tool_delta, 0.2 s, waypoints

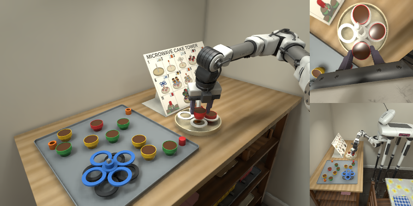R 161 386 682, -2 96 26, 100 1 6, 51. Base. Camera 482, -2 46 89, 100 4 0

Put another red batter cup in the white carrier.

R500500502500500500496 B500500500
